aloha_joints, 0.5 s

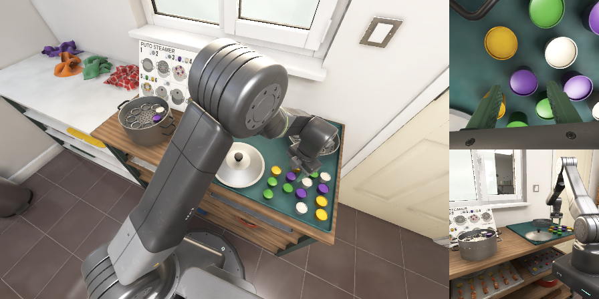R joints 119 51 72 0 57 12, -277 -478 843, 0 0 -100, -76 65 0, 54. Torso joints 414. Base. Camera -146 -71 1446, 21 -55 -81, -93 -36 0
[2.073, 0.891, 1.249, 0.002, 1.002, 0.206, 0.49, 0.414, 0.000, 0.000, 0.000]

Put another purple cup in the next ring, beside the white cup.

[2.074, 0.942, 1.260, 0.002, 0.940, 0.205, 0.49, 0.414, 0.000, 0.000, 0.000]
